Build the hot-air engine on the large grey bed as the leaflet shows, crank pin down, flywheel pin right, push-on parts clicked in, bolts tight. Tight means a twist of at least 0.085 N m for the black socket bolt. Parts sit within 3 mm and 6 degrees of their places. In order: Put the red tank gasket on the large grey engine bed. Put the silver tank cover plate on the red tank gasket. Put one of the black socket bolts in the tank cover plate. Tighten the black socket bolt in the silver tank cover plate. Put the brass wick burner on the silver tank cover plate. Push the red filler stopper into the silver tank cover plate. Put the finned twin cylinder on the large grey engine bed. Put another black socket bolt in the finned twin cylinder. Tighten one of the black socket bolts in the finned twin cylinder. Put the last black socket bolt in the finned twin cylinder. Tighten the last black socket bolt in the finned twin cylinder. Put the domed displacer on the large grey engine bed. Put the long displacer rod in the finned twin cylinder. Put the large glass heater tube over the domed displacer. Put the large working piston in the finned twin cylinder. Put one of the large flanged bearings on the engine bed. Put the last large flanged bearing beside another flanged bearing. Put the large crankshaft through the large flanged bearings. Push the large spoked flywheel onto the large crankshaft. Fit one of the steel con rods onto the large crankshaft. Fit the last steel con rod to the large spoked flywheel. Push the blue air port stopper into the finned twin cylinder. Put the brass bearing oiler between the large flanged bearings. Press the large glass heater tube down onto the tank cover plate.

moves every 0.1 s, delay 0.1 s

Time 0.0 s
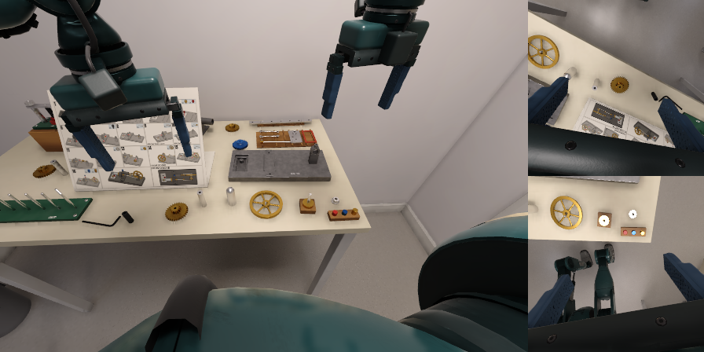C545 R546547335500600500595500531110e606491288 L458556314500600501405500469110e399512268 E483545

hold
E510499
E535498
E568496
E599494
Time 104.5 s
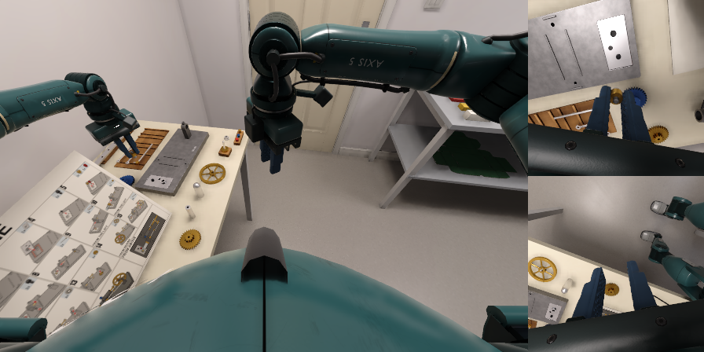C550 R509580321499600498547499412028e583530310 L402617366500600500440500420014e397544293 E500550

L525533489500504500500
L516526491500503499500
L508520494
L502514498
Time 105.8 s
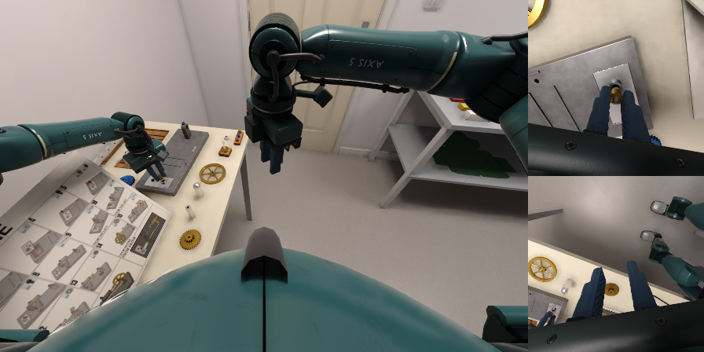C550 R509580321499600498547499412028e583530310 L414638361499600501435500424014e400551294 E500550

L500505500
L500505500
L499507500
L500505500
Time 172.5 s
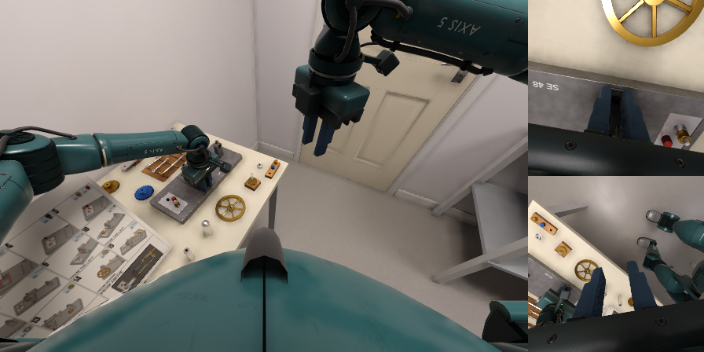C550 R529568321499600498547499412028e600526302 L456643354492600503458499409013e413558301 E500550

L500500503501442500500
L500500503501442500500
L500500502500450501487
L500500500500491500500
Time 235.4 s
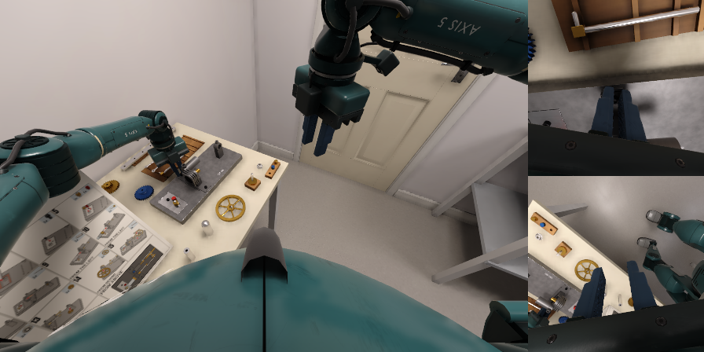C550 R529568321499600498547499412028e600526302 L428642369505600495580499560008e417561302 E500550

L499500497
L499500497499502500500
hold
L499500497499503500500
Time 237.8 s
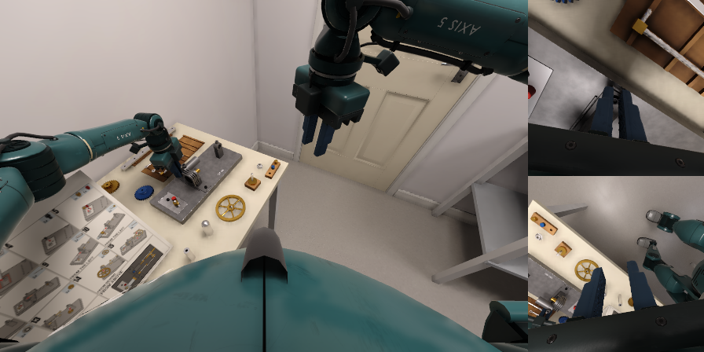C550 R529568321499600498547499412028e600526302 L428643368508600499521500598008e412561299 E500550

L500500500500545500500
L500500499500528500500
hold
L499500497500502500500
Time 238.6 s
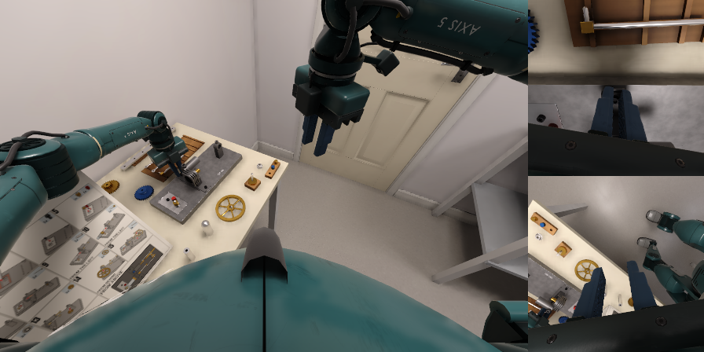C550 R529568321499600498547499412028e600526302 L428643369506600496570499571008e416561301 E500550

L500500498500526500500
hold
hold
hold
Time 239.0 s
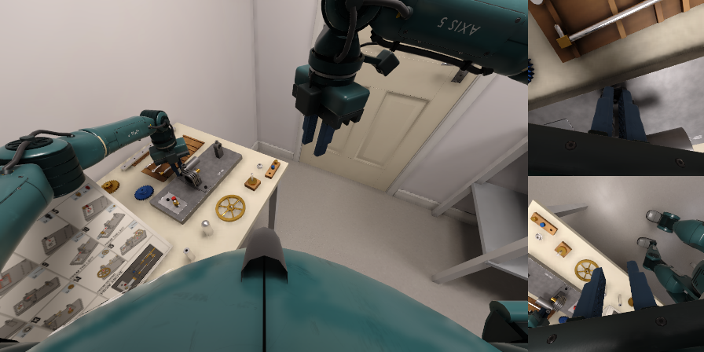C550 R529568321499600498547499412028e600526302 L429643369504600495588499547008e418562302 E500550

L499500497499520500500
L500500497499536500500
L499500497499526501500
L498500497499509501500
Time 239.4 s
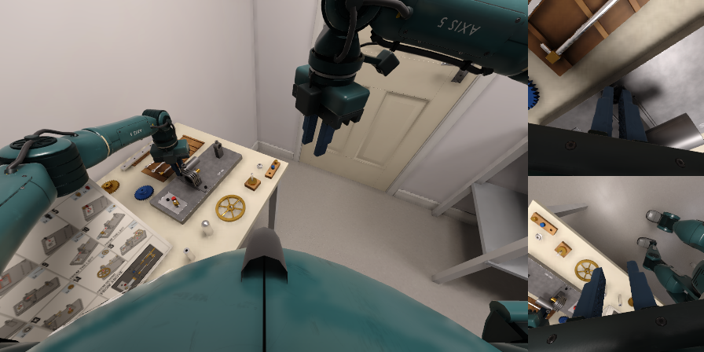C550 R529568321499600498547499412028e600526302 L429643369502600494598499517008e419562303 E500550

hold
hold
L497500497499475500510
L496500497499450500505
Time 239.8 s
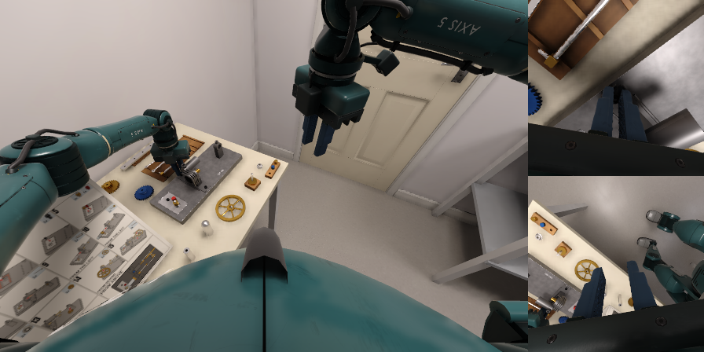C550 R529568321499600498547499412028e600526302 L429643369502600494598499519009e419562303 E500550

L497499498499442500500
L498499499499442500500e489495497
L498500498499441500500
L499500498499441500500
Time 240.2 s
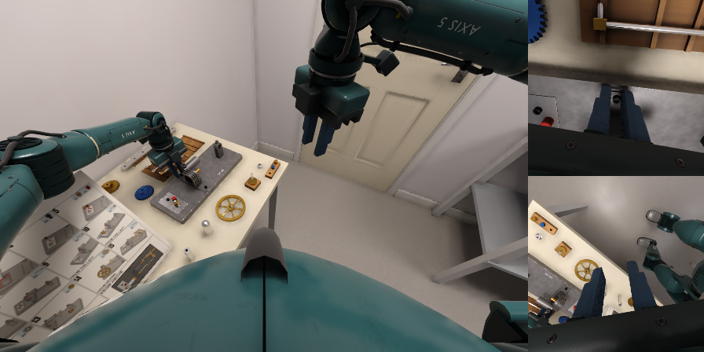C550 R529568321499600498547499412028e600526302 L428643369507600497548499588013e415561301 E500550

L500500498499441500500
L500500498499450500487
L501500499499492500500
L500500501500535500500
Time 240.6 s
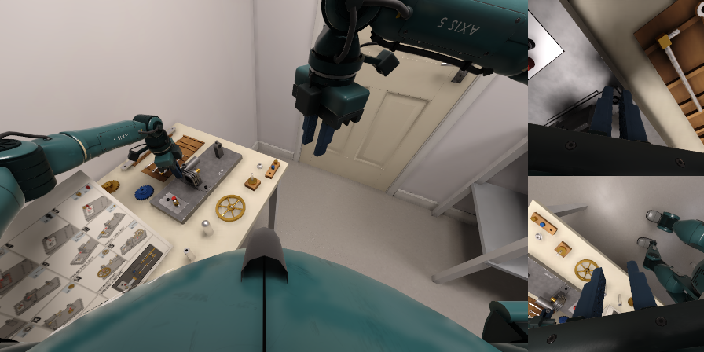C550 R529568321499600498547499412028e600526302 L428643368508600502476500597008e409560298 E500550

L501500501500555500500
L501500501500559500500
L502500500500559500500
L501500499501560500500
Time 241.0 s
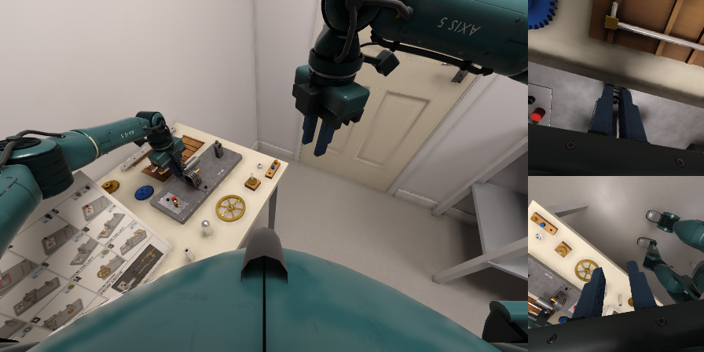C550 R529568321499600498547499412028e600526302 L428643369507600496553500585009e414561301 E500550

L501500499500560500500
L500500499500551500510
L498500498500509500506
L497500498499465500500
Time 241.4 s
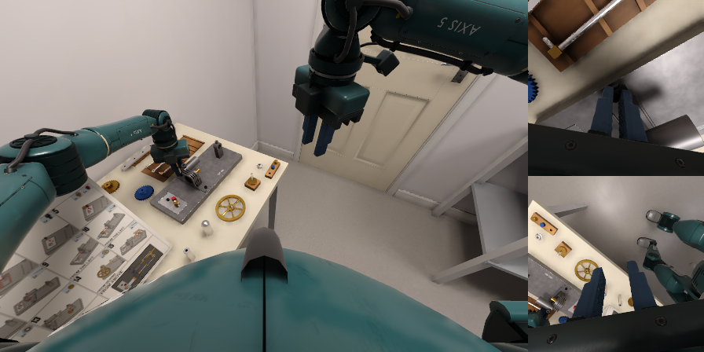C550 R529568321499600498547499412028e600526302 L429643369502600493597500526013e419561303 E500550

L498500499499446500500
L498500499499442501500
L498500499499442501500
L498500498500441500500
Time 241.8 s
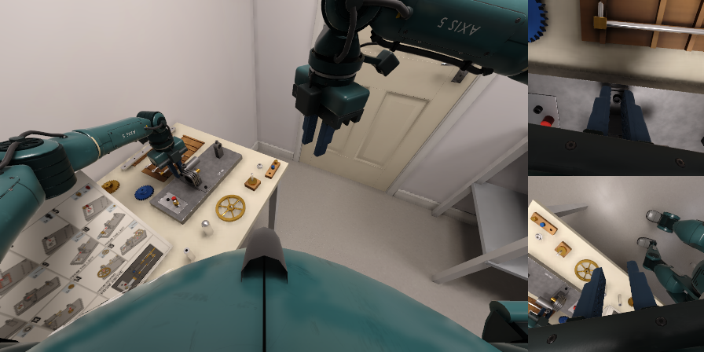C550 R529568321499600498547499412028e600526302 L428643368507600496548500588014e415561301 E500550

L500500498500442500500
L500500498499449500486
L501500500500486500500
L500500501500527500500
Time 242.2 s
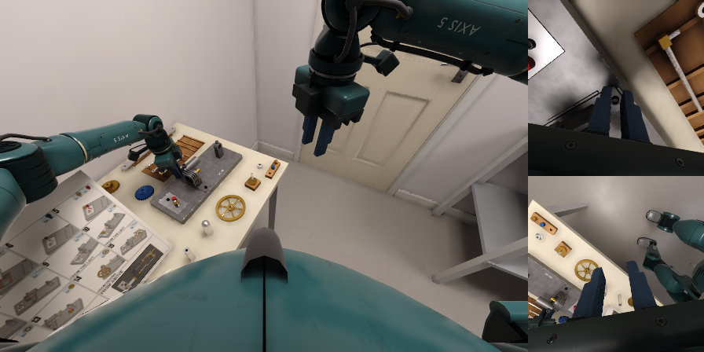C550 R529568321499600498547499412028e600526302 L427643368508600502474500597009e409560298 E500550

L501500501500545500500
L501500501500548500500
L502500500500549500500
L503500499500545500500
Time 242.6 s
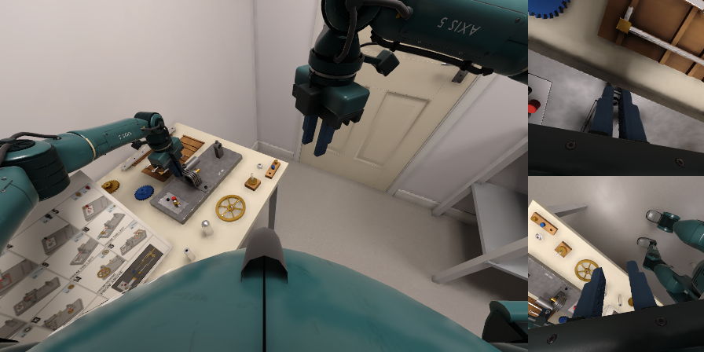C550 R529568321499600498547499412028e600526302 L427642369507600498538500593008e413561300 E500550

L503500497499529499500
hold
hold
L505501493498501499500
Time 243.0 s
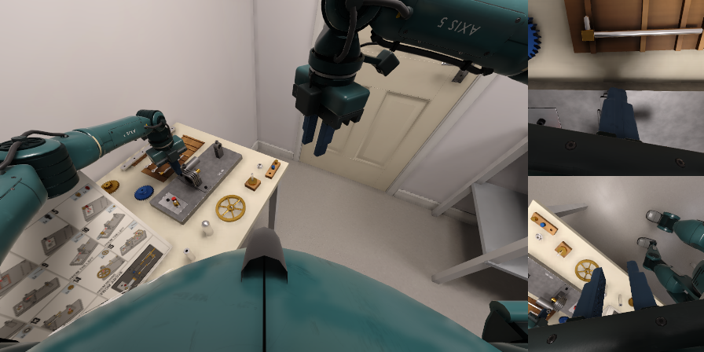C550 R529568321499600498547499412028e601526301 L426642369505600497566499575000e416561301 E500550

hold
hold
hold
L500499500500500500500
hold
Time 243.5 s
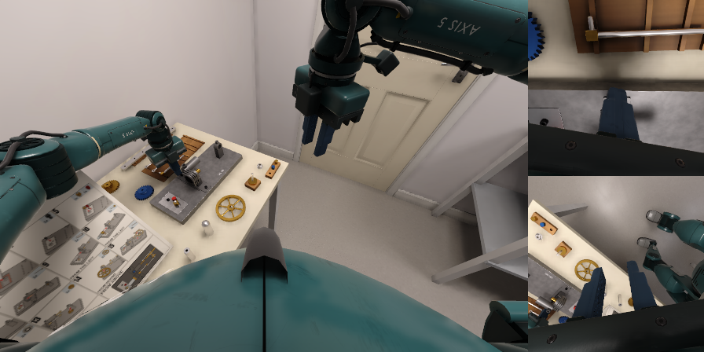C550 R529568321499600498547499412028e601526302 L426642369504600497566500575000e416561301 E500550

hold
L501500499
hold
L501500500500500500516
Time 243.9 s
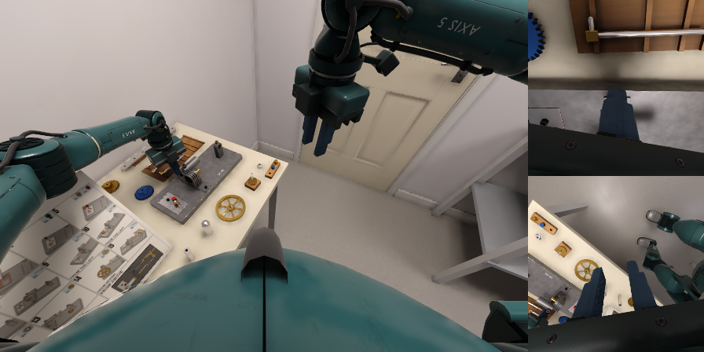C550 R529568321499600498547499412028e600526302 L426642370504600497566500575000e415561301 E500550

hold
hold
hold
hold
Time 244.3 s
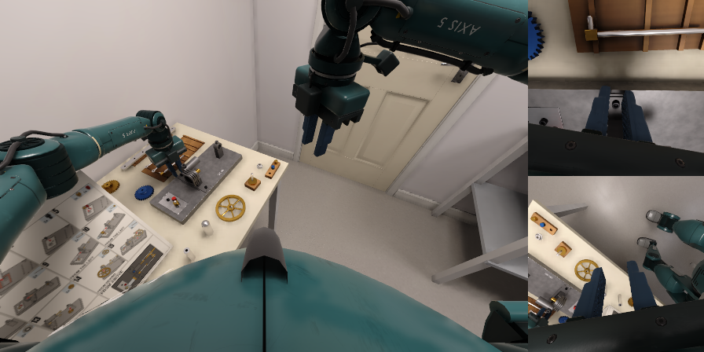C550 R529568321499600498547499412028e600526302 L426642370504600497566500575016e415561301 E500550

hold
hold
hold
L499500500
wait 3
L502501499499496499500
L505502498498490499500
L506501497499482499500
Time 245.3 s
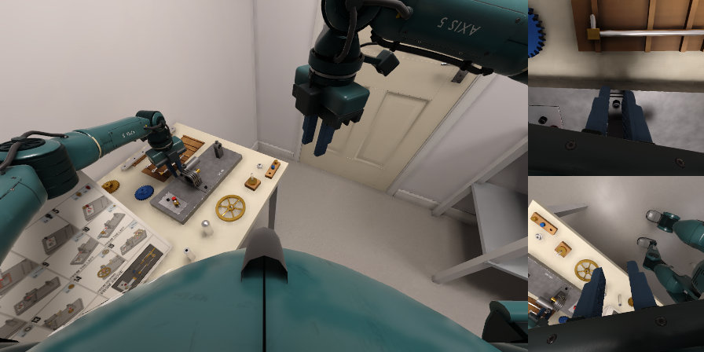C550 R529568321499600498547499412028e600526302 L427643369505600496563500578016e416561301 E500550

L505500497500474499497
L502500497500467500500
L502500498499462500500
L502500499500460500500
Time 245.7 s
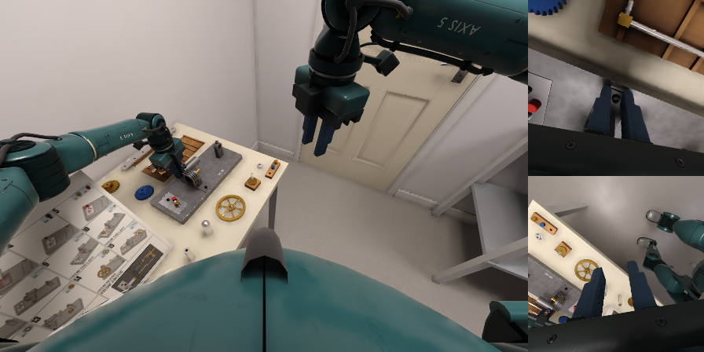C550 R529568321499600498547499412028e600526302 L428643368507600498524500597013e413561300 E500550

L501500499500463500487
L499500499500478500500
hold
L499500499499499500500
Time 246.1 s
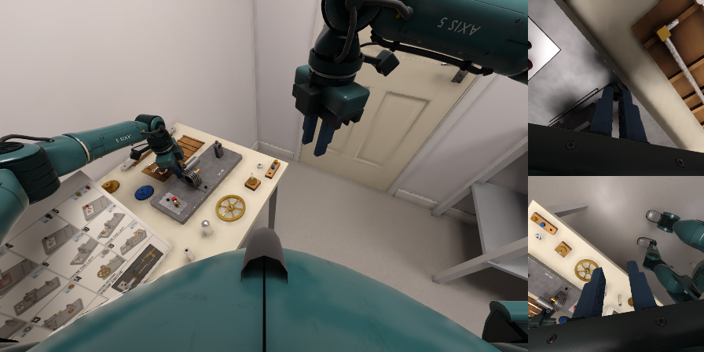C550 R529568321499600498547499412028e600526302 L429643368507600502482499598008e410561298 E500550

L499500499499503500500
L499500500500519500500
L499500500500537500500
L500500500500544500500
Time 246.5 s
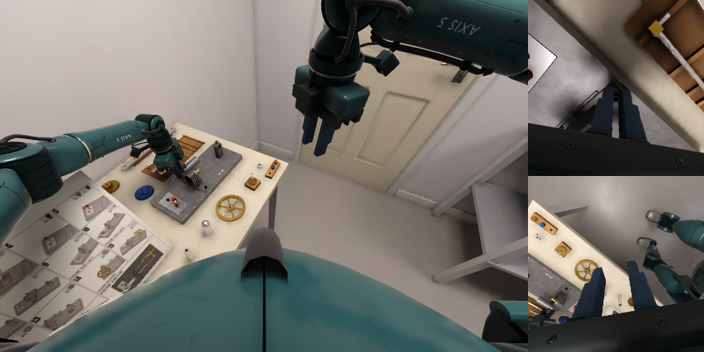C550 R529568321499600498547499412028e600526302 L429643368508600500502500600008e411561299 E500550

L501500500500542500500
L501500500500527500500
L501500499500510500500
L500500499
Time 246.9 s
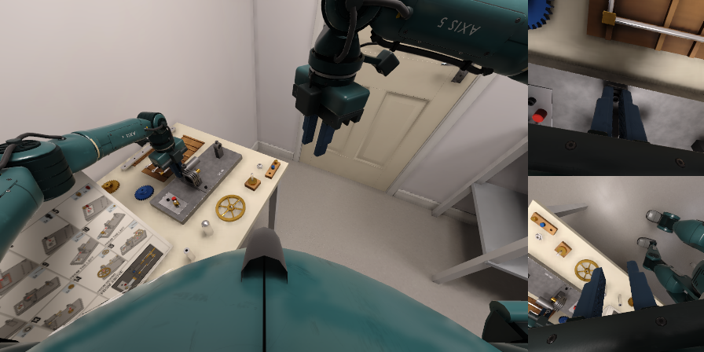C550 R529568321499600498547499412028e600526302 L429643368507600497548500588009e414562301 E500550

hold
L500500499500503500500
L500500499500519500500
L500500500500534500500
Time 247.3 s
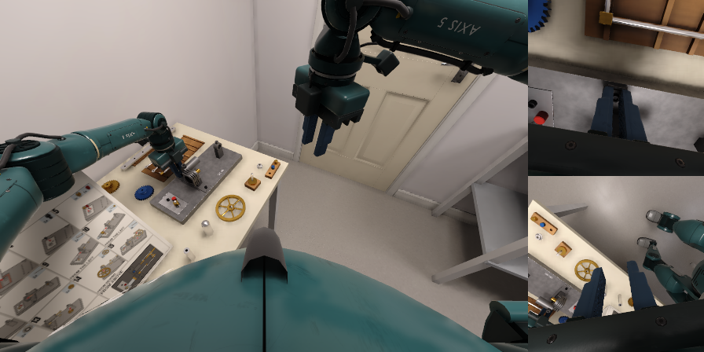C550 R529568321499600498547499412028e600526302 L429643368507600497554499584009e414562300 E500550

L500500500500525501500
L500500499500509501500
hold
hold
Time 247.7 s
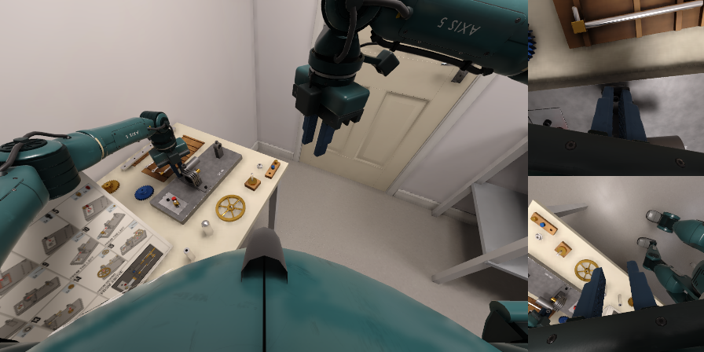C550 R529568321499600498547499412028e600526302 L429643368505600495576500565008e416562301 E500550

L500500499500519500500
L500500500500535500500
L500500500499526500500
hold
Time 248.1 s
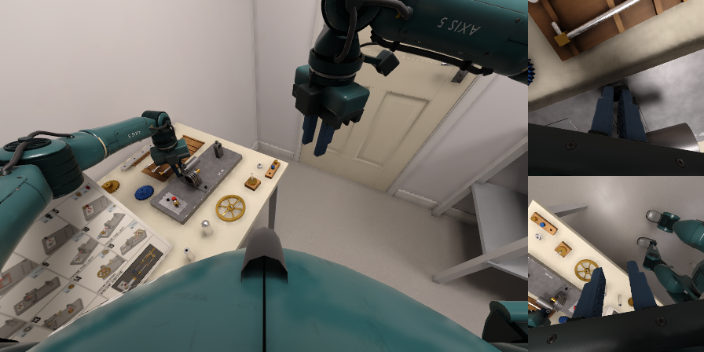C550 R529568321499600498547499412028e600526302 L429643368503600493592500539008e417562302 E500550

hold
hold
L499500500500481500510
L499500499500461500505
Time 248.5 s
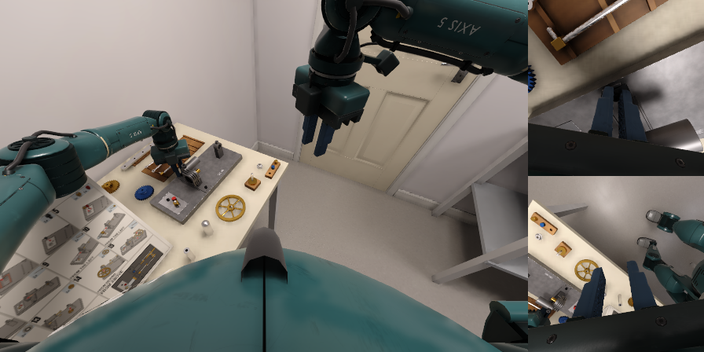C550 R529568321499600498547499412028e600526302 L429643368503600493592500539008e418562302 E500550

L499500499500455500500
L500500500500455500500
L500500500500455500500
L500500499500454500500
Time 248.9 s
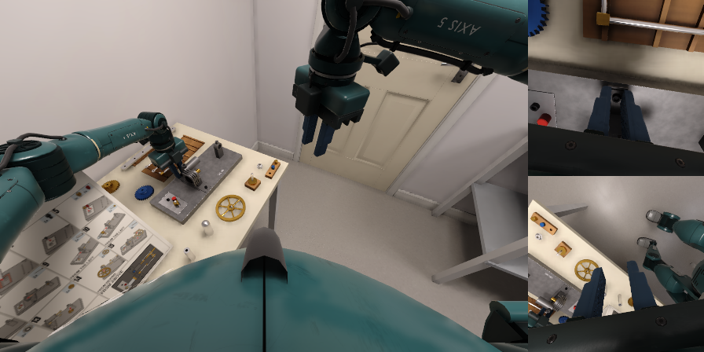C550 R529568321499600498547499412028e600526302 L429643368507600497546500589013e414562301 E500550

L500500499499455500500
L500500499499458500487
L500500499500474500500
L500500500500491500500
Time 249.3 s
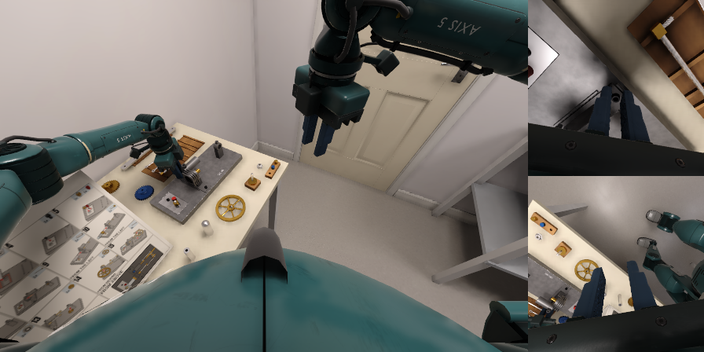C550 R529568321499600498547499412028e600526302 L429643368507600501485500599009e410562299 E500550

hold
L500500500500503500500
L500500500500520500500
L500500500500537500500
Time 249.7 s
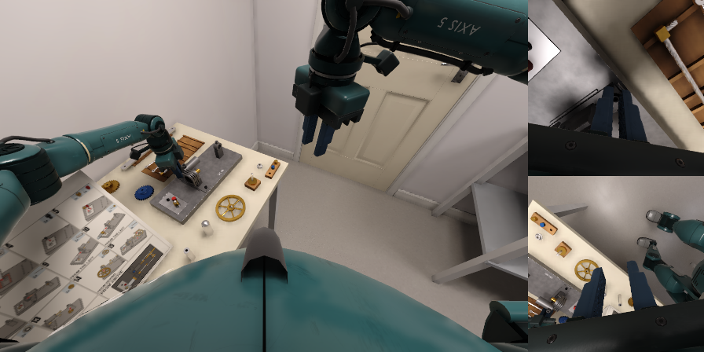C550 R529568321499600498547499412028e600526302 L429643368507600501487500599008e410561298 E500550

L501500500500544500500
L501500500500543500500
L501500500500527500500
hold
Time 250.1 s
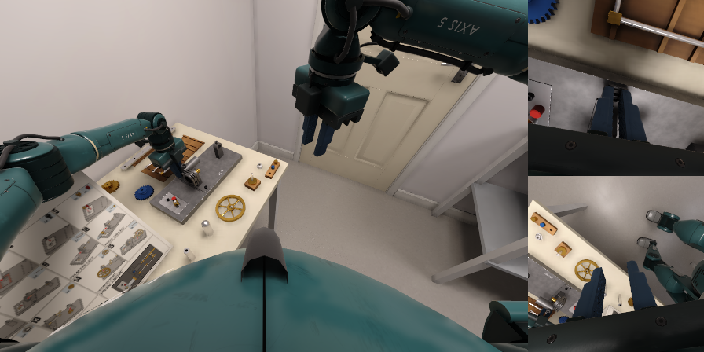C550 R529568321499600498547499412028e600526302 L429643368506600497546500589008e414562300 E500550

hold
hold
L500501499500520500500
L500501500500536500500
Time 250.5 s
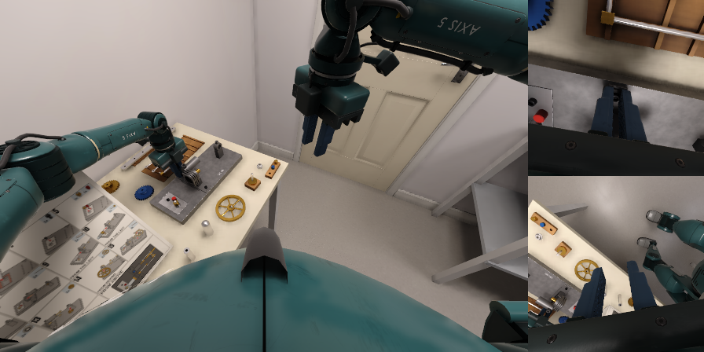C550 R529568321499600498547499412028e600526302 L429643368506600496553500585008e414562300 E500550

L500501500500525500500
L500501500500508500500
hold
L499501500500500500500
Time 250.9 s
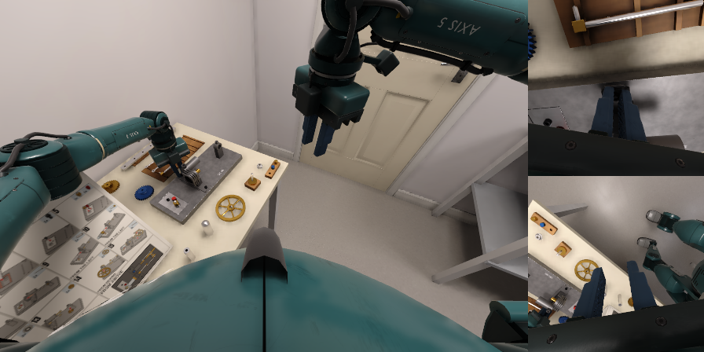C550 R529568321499600498547499412028e600526302 L429643368505600494576500565008e416562302 E500550

hold
L499501500500503500500
L500501500500519500500
L500501500500533500500
L500501500500524500500
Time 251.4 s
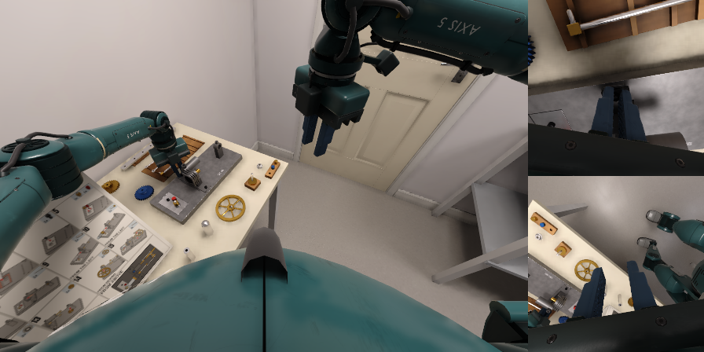C550 R529568321499600498547499412028e600526302 L429643368504600494584500555008e417562302 E500550

L500501500500510500500
hold
hold
L499501499500481500510
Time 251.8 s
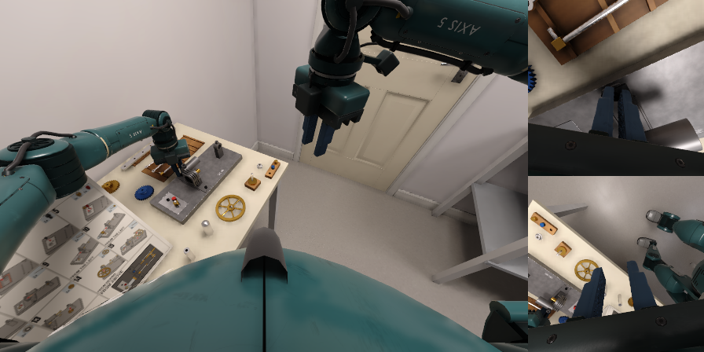C550 R529568321499600498547499412028e600526302 L429643369503600493593500536007e418562302 E500550

L499501499500461500506
L499501499500455500500
L500500500500455500500
L500499500500455500500e491496497
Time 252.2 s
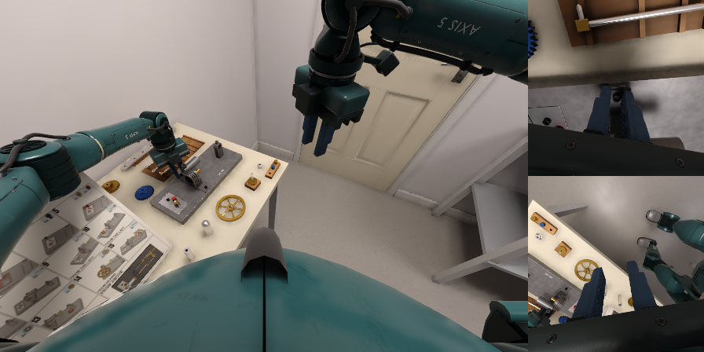C550 R529568321499600498547499412028e600526302 L429643368505600495568500574013e415562301 E500550

L500500500500455500500
L500500499500454500500
L500500499500458500486
L499499500499474500500
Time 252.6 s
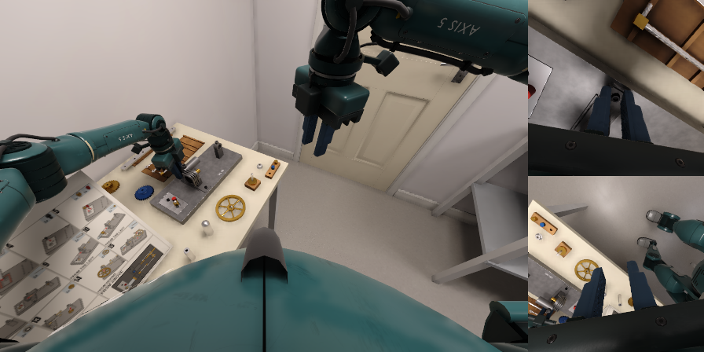C550 R529568321499600498547499412028e600526302 L429643368507600500505500600013e411561299 E500550

L500499499499491500500
hold
L500499500500503500500
L500499500500519500500
